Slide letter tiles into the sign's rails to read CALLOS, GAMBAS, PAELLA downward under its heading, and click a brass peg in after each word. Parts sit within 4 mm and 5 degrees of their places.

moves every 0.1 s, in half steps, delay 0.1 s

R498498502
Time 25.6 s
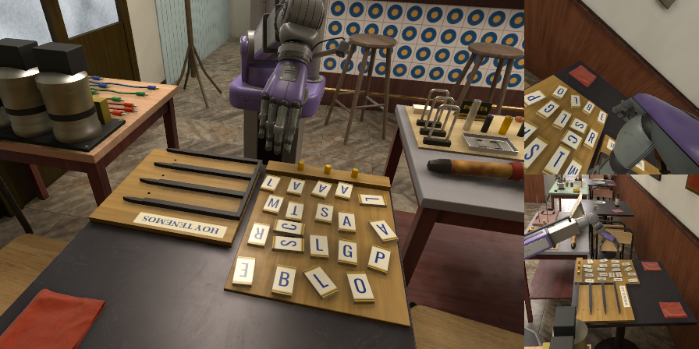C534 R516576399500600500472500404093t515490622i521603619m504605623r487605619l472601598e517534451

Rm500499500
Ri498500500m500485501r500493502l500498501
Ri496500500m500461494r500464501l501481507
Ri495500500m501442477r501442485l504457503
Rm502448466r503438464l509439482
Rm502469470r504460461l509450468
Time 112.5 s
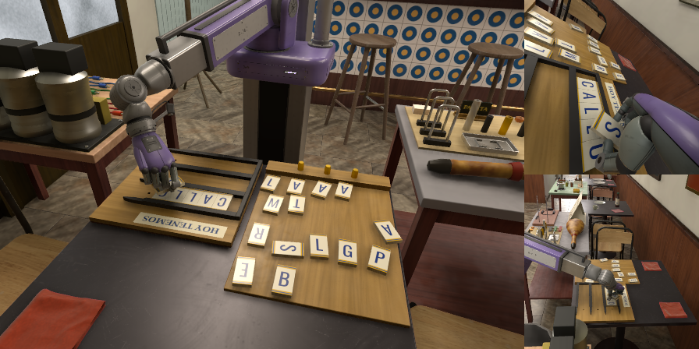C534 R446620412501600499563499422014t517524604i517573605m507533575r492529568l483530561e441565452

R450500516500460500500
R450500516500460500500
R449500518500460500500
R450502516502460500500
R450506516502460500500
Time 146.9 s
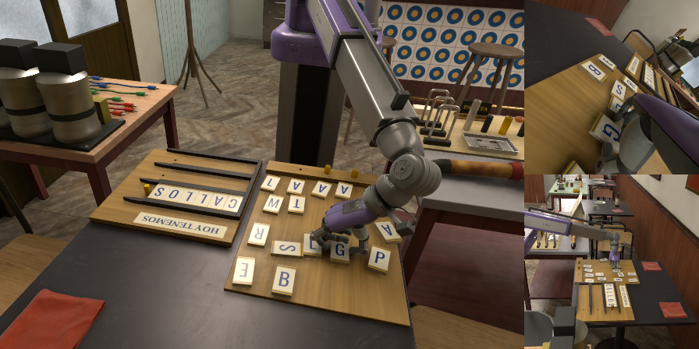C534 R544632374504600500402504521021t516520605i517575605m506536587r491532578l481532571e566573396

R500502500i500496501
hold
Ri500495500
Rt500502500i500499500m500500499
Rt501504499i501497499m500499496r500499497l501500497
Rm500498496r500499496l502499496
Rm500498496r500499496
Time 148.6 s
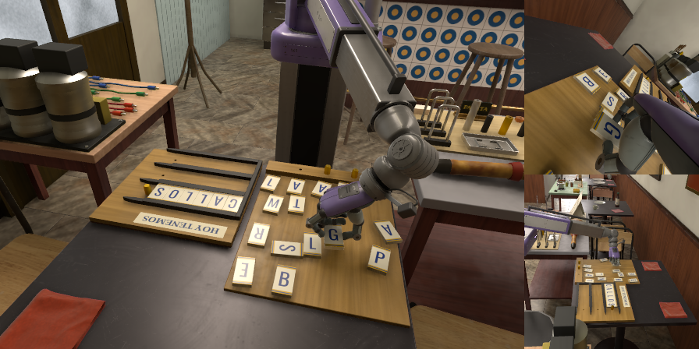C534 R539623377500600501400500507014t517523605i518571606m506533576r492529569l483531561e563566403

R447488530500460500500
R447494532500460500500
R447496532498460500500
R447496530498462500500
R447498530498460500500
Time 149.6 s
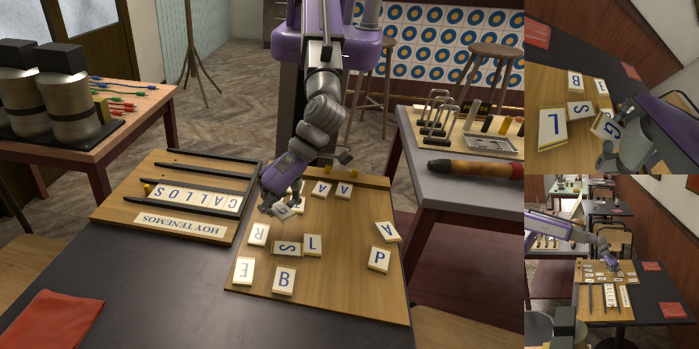C534 R512620392500600501420500440014t517523605i518571606m506533576r492529569l483531561e533562435

R447498530500460500500
R445498530500460500500
R447498530500460500500
R447498530498460500500
R447498530498460500500
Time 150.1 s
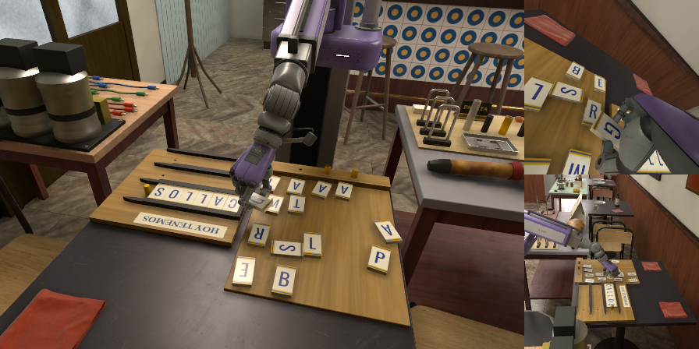C534 R498620399500600501446501416014t517523605i518571606m506533576r492529569l483531561e516561447

R445498530500460500500
R447498530500460500500
R447498530500460500500
R447498530500460500500
R447498528500460500500
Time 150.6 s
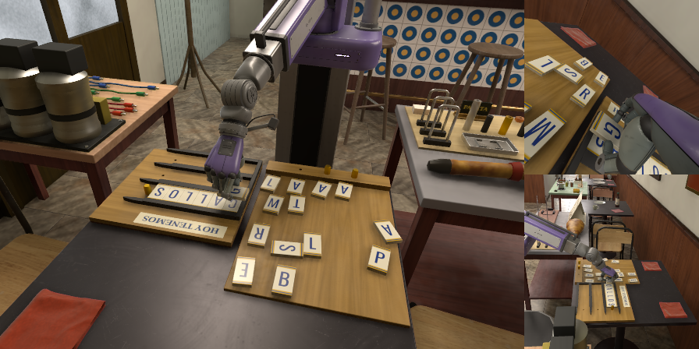C534 R484620407501600500479500402014t517523605i518571606m506533576r492529569l483531561e497561456

R449498528500460500500
R447500530500458500500
R447500530500460500500
R447500530500460500500
R449498528500460500500
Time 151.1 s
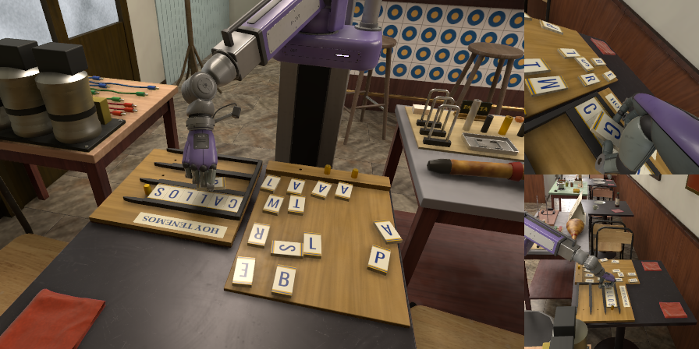C534 R471620414501600500515500401014t517523605i518571606m506533576r492529569l483531561e477562460

R447498528500460500500
R447498528502460500500
R447500530502460500500
R447500530500460500500
R447500530500460500500
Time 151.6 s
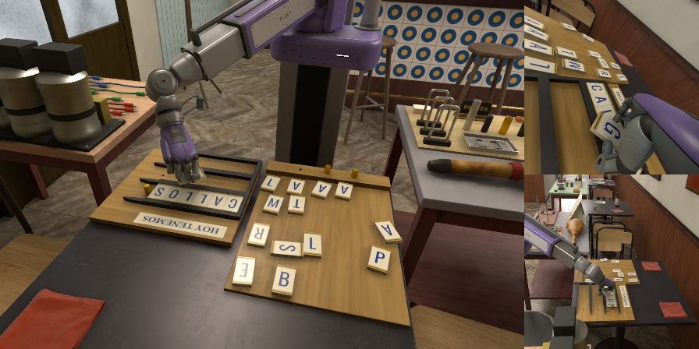C534 R457620422500600500549500413014t517523605i518571606m506533576r492529569l483531561e457562461

R449498528500460500500
R447498528502460500500
R447498528502460500500
R447498528502460500500
R449500530500460500500
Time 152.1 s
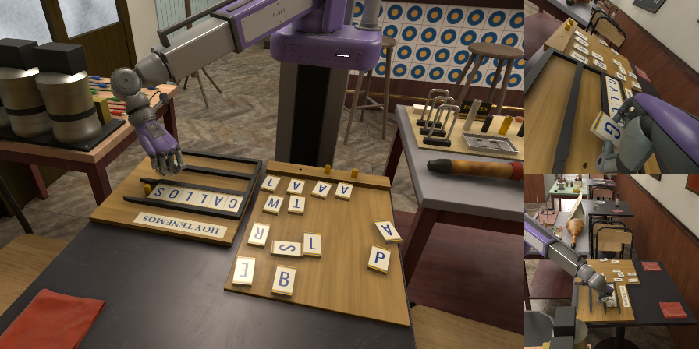C534 R444620429500600500576500435014t517523605i518571606m506533576r492529569l483531561e439563459

R449502530500460500500
R449506528502462500500
R450512527502464500500
R456516524500466500500
R468520518500474500500
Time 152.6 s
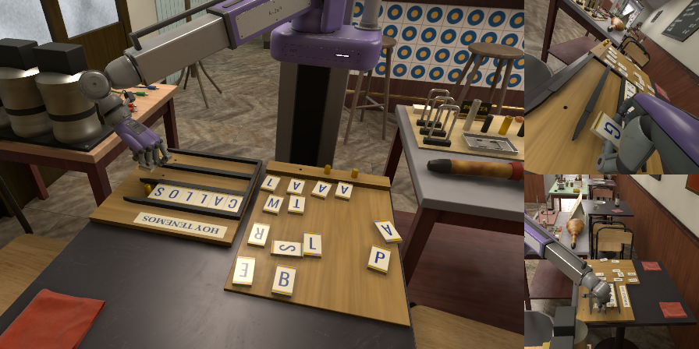C534 R430622436500600500594500466014t517523605i518571606m506533576r492529569l483531561e422565457

R479522512502484500500
R491514506
hold
hold
R502498500
hold
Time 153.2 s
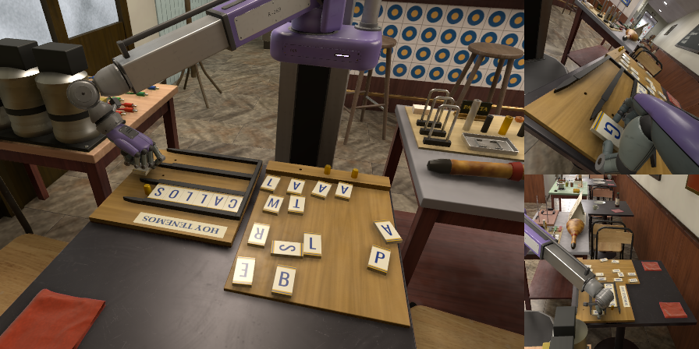C534 R425626439500600501598500478014t517523605i518571606m506533576r492529569l483531561e417569455

R502500500500498500500
R504500499
hold
hold
hold
R502506500498502502500
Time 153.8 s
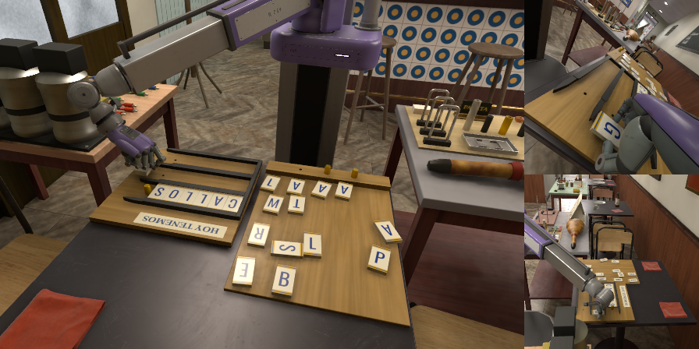C534 R426626439500600501598500479014t517523605i518571606m506533576r492529569l483531561e417569455

R502514500
R500516500
R500512500t500502499i500496498
R504506501t500501500i500499500r500500499
R508500500t500499500i500501500r500500501l501500500
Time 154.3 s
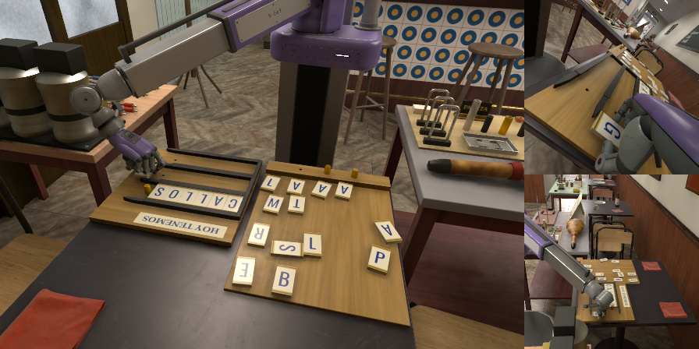C534 R426630439500600500598500478014t517523605i517571605m506533576r492529569l483531561e417572455

R513498498r499500500l499500500
R515498499500500498500t500499500i500501500r500500499l499500500
R519496498498500489500t500499501i500501500r500500499l501500500
R521492496496500481500t499497502i500503500l501500500
R521492496495500476500i500503500
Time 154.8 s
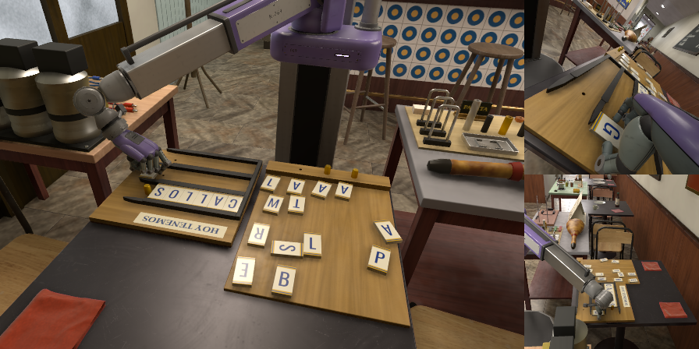C534 R430629438505600499598495478017t517521606i517573606m506533576r492529569l483530561e419572455

R525492497495498474500
R544496493495498483500t500499500
R564498488
R572498486
R564498486
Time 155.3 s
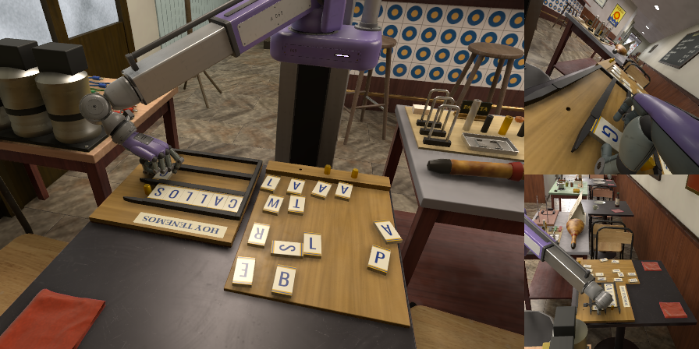C534 R441628436518598496596481480021t516518607i517576606m506533576r492529569l483530561e422576454

R540498492
hold
hold
Ri500501500m500500501r500500501l500500501
Rt500501499m500501506r500501503l500500502
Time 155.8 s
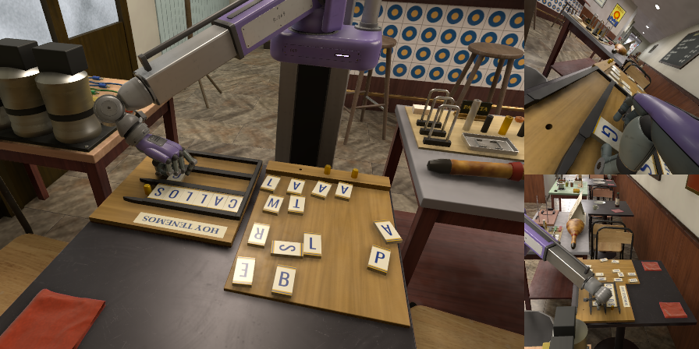C534 R448628434518598496596481480021t516518607i517576606m506533576r492529569l483530561e430575453

Ri499500500m500502508
R502490500m500503508r499501503l500502508
R506474499m500502506r499501506
R528464491500498502500r499501503l500501503
R562464478502494502500m500501502r500501503l500501502
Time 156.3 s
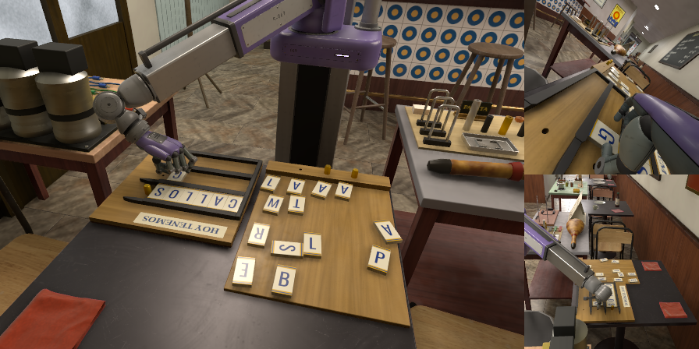C534 R449625434518598496596481480022t516519606i516576606m506535585r491531576l482532568e430574453

R590472467501492504500l500501502
R606484462501492504500r500500502
R611494463501492504500
R612498461499490504500l500500501
R612498461499490504500
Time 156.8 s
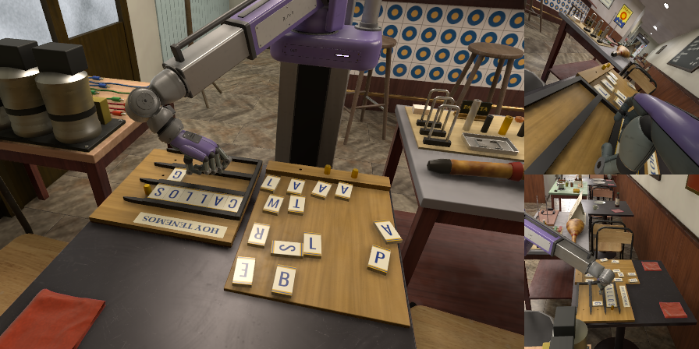C534 R474620425514599498598486486022t516519606i516576606m506536586r491532578l482532570e452567445

R612498461499490504500
R612500461499490504500
R612500461500492502500
R610498463500492502500
R612498461499490504500
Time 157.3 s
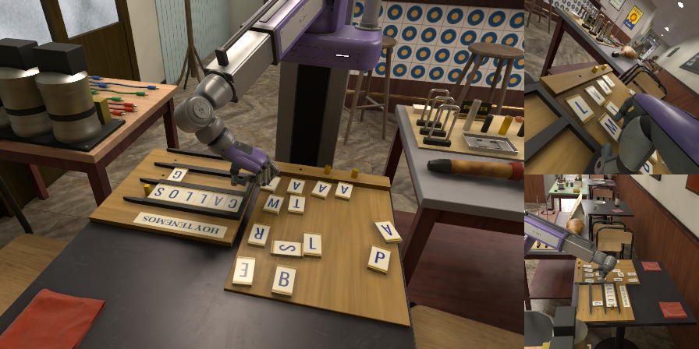C534 R502621415510599500599490495022t516519606i516576606m506536586r491531578l481532570e478566434

R610498461499490504500
R610498459499492504500
R610498461499492504500
R610498461498490502500
R610498461498490502500
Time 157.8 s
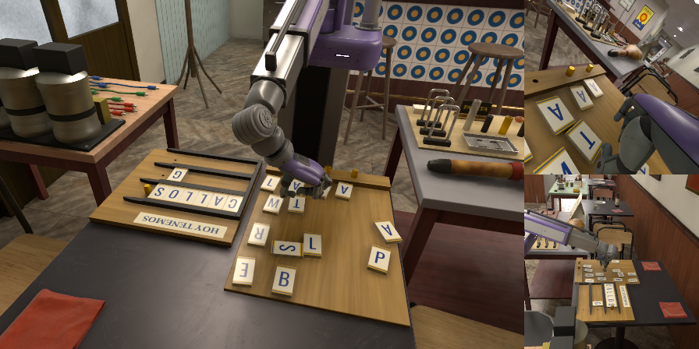C534 R531620404505600501600495504022t516519606i516576606m506536586r491531578l481532570e505564423

R610498461499492504500
R612500461499492504500
R610500461497490504500
R604506462498490502500
R599516465498492502500
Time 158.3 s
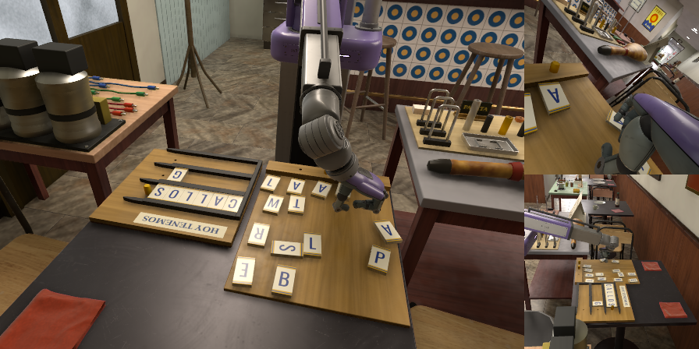C534 R560621394501600500599499513022t516519606i516576606m506536586r491531578l481532570e531564412

R577526471498494502500
R548528483
R522522492500498500500
R506510499
hold
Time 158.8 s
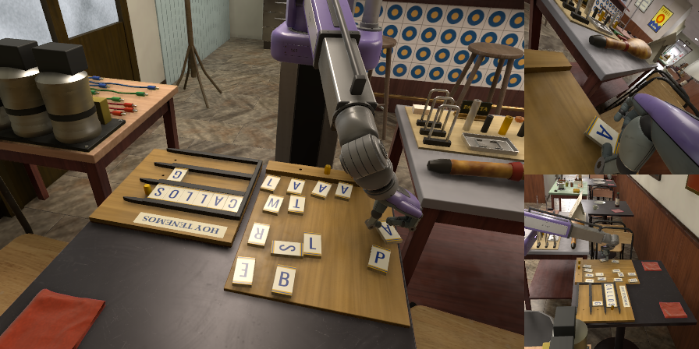C534 R574627389499600500599500517022t516519606i516576606m506536586r491531578l481532570e546569404

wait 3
R498498502
hold
R497498504
hold
R498498502
hold
